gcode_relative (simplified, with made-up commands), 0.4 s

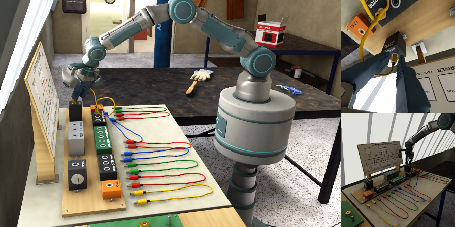R 818 -39 128, 36 -24 -90, 64 76 6, 20. Base. Camera 630 1396 655, -15 -91 -38, -99 13 7

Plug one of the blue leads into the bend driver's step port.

G91 G1 X-43.9 Y-6.3 Z37.3 A2.0 B7.4 C12.5 S23.5
